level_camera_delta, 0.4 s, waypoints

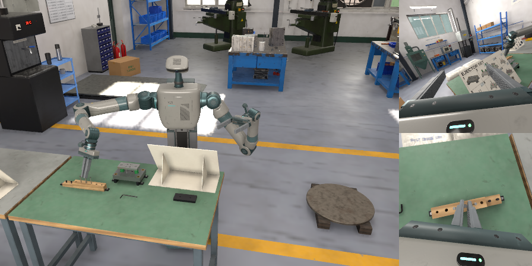R -698 1063 1608, -22 91 -36, -85 1 52, 11. L 163 818 1733, -72 7 -69, -68 13 72, 128. Base. Camera 2002, 0 44 90, 100 1 0

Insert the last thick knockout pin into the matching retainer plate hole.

R510430504500493500489 L500500500 B500500500
